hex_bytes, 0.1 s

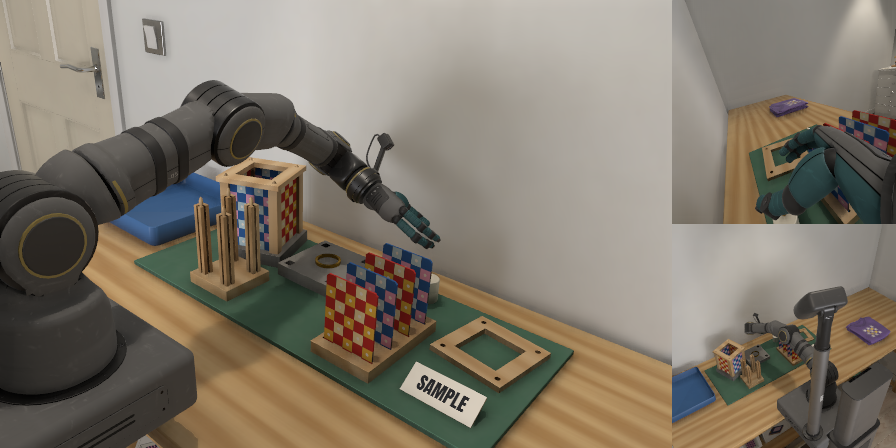R 163 417 905, 82 57 4, 5 0 -100, 54, tips 12 6 104, 18 73 106, 4 73 105. Base. Camera 559, 1 41 91, 100 -3 0

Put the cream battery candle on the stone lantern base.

7B280283D800800800540800800800800800800800800800800800800
